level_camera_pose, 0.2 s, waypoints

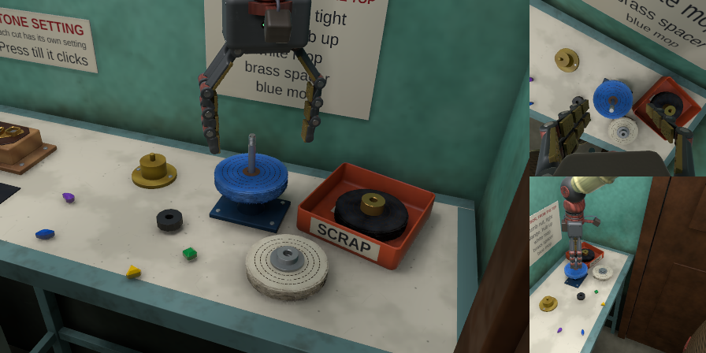R 5 302 548, 0 100 1, 98 0 19, 109. Camera 424, 2 55 83, 100 -3 0
R501575387500600501598500519109

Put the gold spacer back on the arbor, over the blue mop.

R511570386500600501598500518109
